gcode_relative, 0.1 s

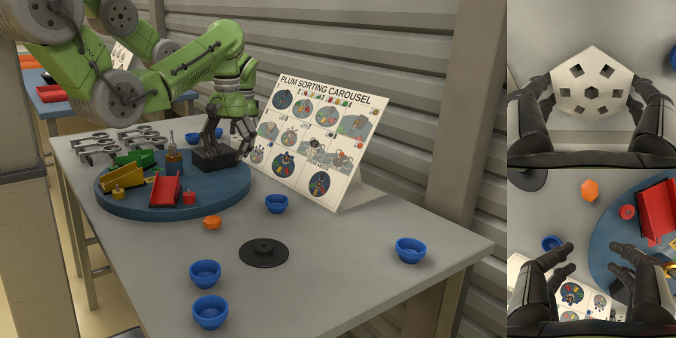R 329 -106 147, 0 0 -100, -61 79 0, 51, tips 19 -33 147, 18 34 147, -18 34 146, -18 -34 147. L 605 276 21, 0 0 -100, 0 100 0, 105, tips 18 61 147, 18 -61 147, -18 -61 147, -18 61 147. Base. Camera -105 -919 489, 49 78 -39, 85 -53 0

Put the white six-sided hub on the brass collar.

T1 G91 G1 X0.0 Y0.0 Z0.0 A0.0 B0.0 C0.0 S50.8
T2 G91 G1 X0.0 Y0.0 Z0.0 A0.0 B0.0 C0.0 S89.6
T2 M100 (thumb) 0.0 -7.6 2.9
T2 M100 (index) 0.0 23.4 1.8
T2 M100 (middle) 0.0 17.5 1.6
T2 M100 (ring) 0.0 -22.4 1.6
